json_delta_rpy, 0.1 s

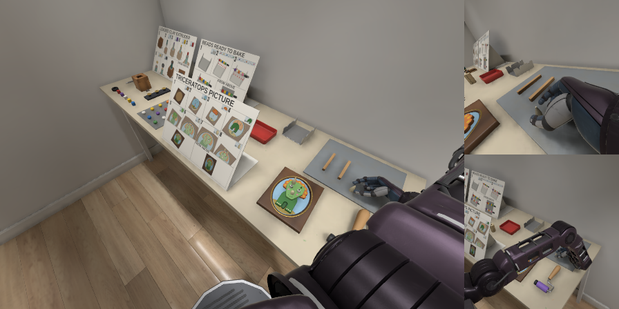R 215 -567 34, 61 54 -57, 66 -75 0, 14, tips 13 21 104, 12 58 106, 6 37 62, -9 34 55, -18 33 50. Base. Camera 120 -40 553, 60 -30 -74, -45 -89 0

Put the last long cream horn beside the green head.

{"arm": {"position": {"x": 0.4, "y": 0.0, "z": -2.2}}}
